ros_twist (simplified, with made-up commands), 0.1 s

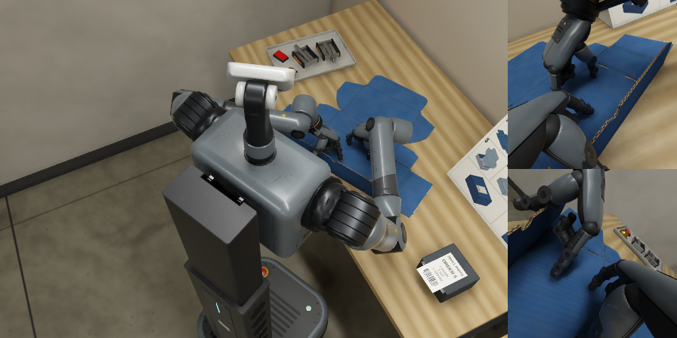R 538 -10 818, 1 0 -100, 22 97 0, 46, tips 17 4 123, 27 89 124, 6 44 75, -13 40 67. L 420 57 835, -38 -16 -91, -87 39 29, 71, tips 16 13 121, 29 -105 124, 6 -44 75, -13 -40 66. Base. Camera -396 -409 2219, 39 38 -84, 65 -76 -5

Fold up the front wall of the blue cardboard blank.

right_twist: {linear: {x: 0.000, y: 0.000, z: 0.000}, angular: {x: 0.00, y: 0.00, z: 0.00}}
right_gripper: {position: 0.031}
right_thumb: {thumb_x: 0.000, thumb_y: 0.000, thumb_z: 0.000}
right_index: {index_x: 0.000, index_y: 0.000, index_z: 0.000}
right_middle: {middle_x: 0.000, middle_y: 0.000, middle_z: 0.000}
right_ring: {ring_x: 0.000, ring_y: 0.000, ring_z: 0.000}
left_twist: {linear: {x: 0.001, y: 0.000, z: -0.021}, angular: {x: 0.00, y: 0.00, z: 0.00}}
left_gripper: {position: 0.068}
left_thumb: {thumb_x: 0.000, thumb_y: 0.000, thumb_z: 0.000}
left_index: {index_x: 0.000, index_y: 0.000, index_z: 0.000}
left_middle: {middle_x: 0.000, middle_y: 0.000, middle_z: 0.000}
left_ring: {ring_x: 0.000, ring_y: 0.000, ring_z: 0.000}
cmd_vel: {linear: {x: 0.000, y: 0.000}, angular: {z: 0.00}}
